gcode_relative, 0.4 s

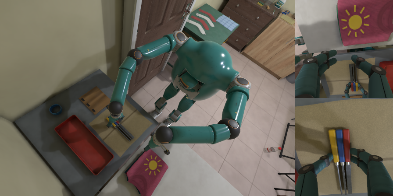R 636 -177 20, -1 0 -100, -100 2 1, 39, tips 0 -34 145, 12 21 147, -12 22 147. L 605 86 130, -2 0 -100, 99 -16 -2, 36, tips 0 27 146, 12 -26 147, -12 -26 147. Base. Camera 838 44 924, -47 -19 -86, -66 73 20

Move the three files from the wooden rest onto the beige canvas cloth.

T1 G91 G1 X0.2 Y-0.2 Z-0.8 A0.0 B0.0 C0.0 S48.8
T1 M100 (thumb) 0.0 -26.7 6.2
T1 M100 (index) 0.0 23.8 7.3
T1 M100 (middle) 0.0 22.8 6.4
T2 G91 G1 X0.0 Y0.0 Z0.0 A0.0 B0.0 C0.0 S36.3
